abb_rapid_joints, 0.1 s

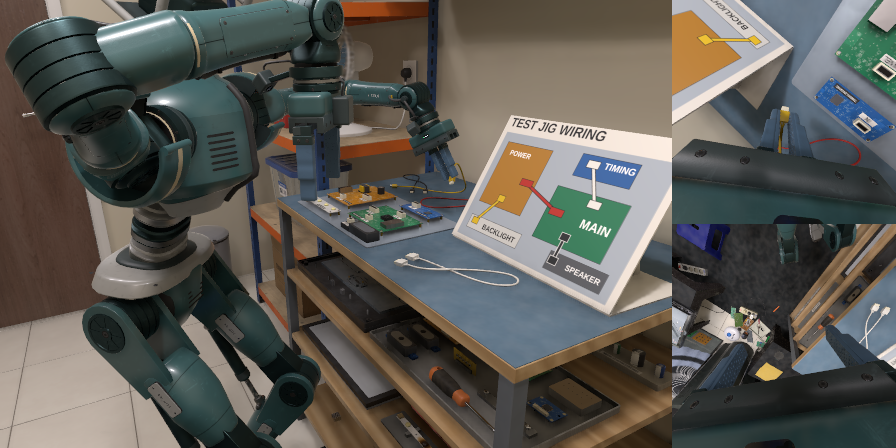R joints 128 55 -100 118 -62 98 -117, 357 -215 252, 0 0 -100, 0 100 0, 110. L joints 103 75 -103 105 -92 62 -89, 511 357 123, 44 -16 -88, -76 46 -46, 13. Torso joints 336. Base. Camera 552 -861 424, -25 91 -33, 97 25 -4
T_ROB_R: MoveAbsJ [127.6,54.6,-100.5,117.7,-61.5,98.2,-116.9], vmax, fine, tool0;
T_ROB_R: g_MoveTo 110.0;
T_ROB_L: MoveAbsJ [103.1,74.7,-102.6,105.2,-92.3,61.5,-88.5], vmax, fine, tool0;
T_ROB_L: g_MoveTo 12.7;
Set_torso [336.4];
Set_base [0.0,0.0,0.0];

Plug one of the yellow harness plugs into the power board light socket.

T_ROB_L: MoveAbsJ [103.1,74.3,-103.0,109.3,-100.4,61.6,-96.3], vmax, fine, tool0;
T_ROB_L: g_MoveTo 0.0;
